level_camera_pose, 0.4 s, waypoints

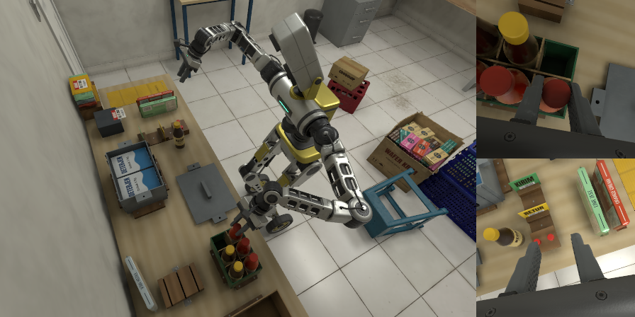R -193 772 1008, -49 85 -19, -34 1 94, 37. L 78 909 346, -49 83 -28, -50 0 87, 29. Base. Camera 1067, 7 81 59, 100 -9 0
R452693502451585481466501594037 L519727336451583472450500587029 B500500500

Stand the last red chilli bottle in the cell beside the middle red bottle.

L520728336451583472450500587044
